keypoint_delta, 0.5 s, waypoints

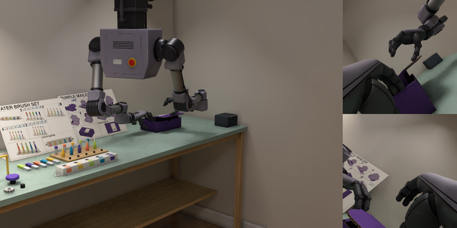R -16 545 2918, -74 62 28, -58 -79 22, 57, tips 15 11 124, 24 83 125, 5 83 125, -14 83 122, -36 83 109. L -140 632 2874, 52 71 48, -52 71 -48, 47, tips 15 -16 124, 23 -78 126, 5 -78 125, -14 -78 122, -35 -78 110. Base. Camera 693, 0 19 98, 100 0 0

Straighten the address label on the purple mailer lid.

R500500500503504499498497501t500500500i500501500r500500500l500501500 L501511499506493506492509496t500500500i500500500m500500500r500500500l500501500
